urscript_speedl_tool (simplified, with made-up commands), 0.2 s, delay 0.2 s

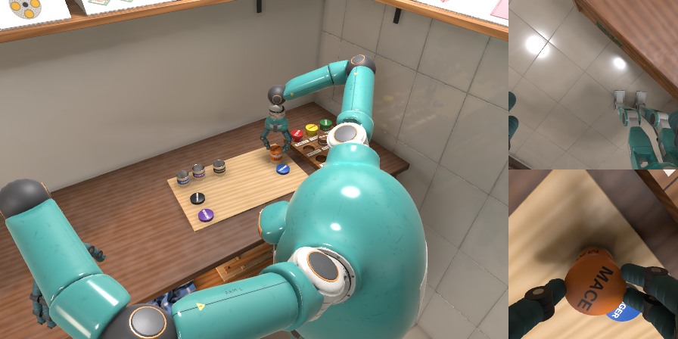R 78 859 1173, 0 100 0, 98 0 -17, 46, tips 0 -31 145, 12 31 146, -12 32 146. L -364 626 399, 0 100 0, 35 0 94, 126, tips 0 75 145, 12 -74 147, -12 -74 147. Base. Camera 938, -1 64 77, 100 1 0

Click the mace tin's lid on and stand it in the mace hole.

right: speedl(in_tool([0.001, 0.000, 0.040, 0.00, 0.00, 0.00]), a=5)
right: rq_move(193)
right: set_thumb([0.000, 0.000, 0.000])
right: set_index([0.000, 0.000, 0.000])
right: set_middle([0.000, 0.000, 0.000])
left: speedl(in_tool([0.000, 0.000, 0.000, 0.00, 0.00, 0.00]), a=5)
left: rq_move(0)
left: set_thumb([0.000, 0.000, 0.000])
left: set_index([0.000, 0.000, 0.000])
left: set_middle([0.000, 0.000, 0.000])
set_base([0.000, 0.000, 0.00])
